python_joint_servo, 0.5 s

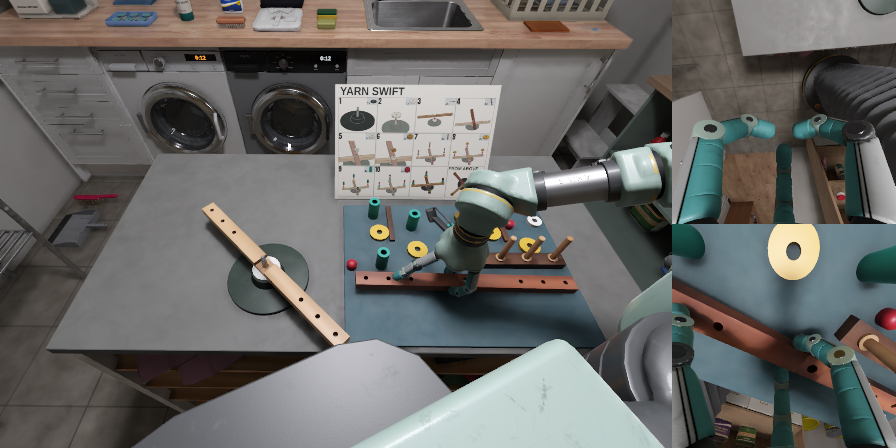R joints 88 77 -120 127 -132 77 -33, 317 -382 39, -1 0 -100, -41 -91 0, 85, tips 0 -106 133, 21 8 149, -21 8 149. L joints 120 65 -106 123 -110 114 -70, 382 318 294, 0 0 -100, 3 -100 0, 22, tips 0 19 133, 17 -10 133, -16 -10 133. Torso joints 446. Base. Head -24 50. Camera 96 -32 627, 59 -26 -77, -40 -92 0
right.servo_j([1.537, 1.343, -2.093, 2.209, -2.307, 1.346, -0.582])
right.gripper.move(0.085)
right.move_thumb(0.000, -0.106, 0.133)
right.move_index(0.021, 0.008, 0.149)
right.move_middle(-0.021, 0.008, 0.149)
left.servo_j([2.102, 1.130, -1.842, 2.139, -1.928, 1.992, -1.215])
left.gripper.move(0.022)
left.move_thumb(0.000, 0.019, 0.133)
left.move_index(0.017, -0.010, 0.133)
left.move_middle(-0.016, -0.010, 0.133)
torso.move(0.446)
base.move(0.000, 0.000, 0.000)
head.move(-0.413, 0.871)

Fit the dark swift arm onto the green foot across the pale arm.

right.servo_j([1.591, 1.369, -2.067, 2.242, -2.282, 1.424, -0.628])
right.gripper.move(0.070)
right.move_thumb(0.000, -0.105, 0.133)
right.move_index(0.007, 0.006, 0.144)
right.move_middle(-0.007, 0.006, 0.144)
left.move_index(0.017, -0.009, 0.133)
